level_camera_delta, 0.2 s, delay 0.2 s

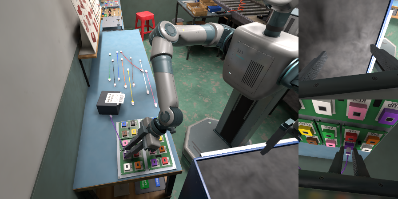R -96 657 359, -66 75 -11, 16 0 -99, 24. L 367 446 181, 0 100 0, -47 0 88, 128. Base. Camera 1509, -1 70 72, 100 1 0

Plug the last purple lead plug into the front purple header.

R516476514499505497499 L500500500500500500500 B500500500
